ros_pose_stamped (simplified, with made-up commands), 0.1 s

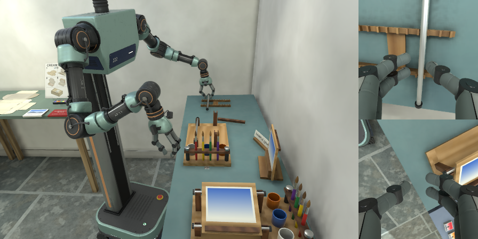R 472 -320 238, 22 2 -98, 97 -12 21, 21, tips 0 -20 145, 12 19 146, -12 19 146. L 381 598 67, 15 1 -99, -97 -20 -15, 22, tips 0 20 146, 12 -19 147, -12 -19 146. Base. Camera 794 -973 767, -34 81 -48, 93 35 -6
right_pose: {position: {x: 0.4715, y: -0.3197, z: 0.2379}, orientation: {x: 0.742, y: 0.661, z: 0.088, w: 0.065}}
right_gripper: {position: 0.0213}
right_thumb: {thumb_x: 0.0000, thumb_y: -0.0199, thumb_z: 0.1454}
right_index: {index_x: 0.0115, index_y: 0.0186, index_z: 0.1461}
right_middle: {middle_x: -0.0115, middle_y: 0.0185, middle_z: 0.1463}
left_pose: {position: {x: 0.3813, y: 0.5983, z: 0.0666}, orientation: {x: -0.774, y: 0.628, z: -0.055, w: 0.054}}
left_gripper: {position: 0.0219}
left_thumb: {thumb_x: 0.0000, thumb_y: 0.0201, thumb_z: 0.1455}
left_index: {index_x: 0.0115, index_y: -0.0189, index_z: 0.1468}
left_middle: {middle_x: -0.0115, middle_y: -0.0190, middle_z: 0.1464}
base: {forward: 0.0000, left: 0.0000, turn_left: 0.000}

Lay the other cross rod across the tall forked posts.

right_pose: {position: {x: 0.4720, y: -0.3201, z: 0.2376}, orientation: {x: 0.742, y: 0.661, z: 0.089, w: 0.065}}
right_gripper: {position: 0.0221}
right_thumb: {thumb_x: 0.0000, thumb_y: -0.0205, thumb_z: 0.1455}
right_index: {index_x: 0.0115, index_y: 0.0189, index_z: 0.1462}
right_middle: {middle_x: -0.0115, middle_y: 0.0189, middle_z: 0.1464}
left_pose: {position: {x: 0.3814, y: 0.6002, z: 0.0602}, orientation: {x: -0.775, y: 0.628, z: -0.047, w: 0.060}}
left_gripper: {position: 0.0216}
left_thumb: {thumb_x: 0.0000, thumb_y: 0.0198, thumb_z: 0.1457}
left_index: {index_x: 0.0115, index_y: -0.0189, index_z: 0.1467}
left_middle: {middle_x: -0.0115, middle_y: -0.0191, middle_z: 0.1463}
base: {forward: 0.0000, left: 0.0001, turn_left: 0.000}
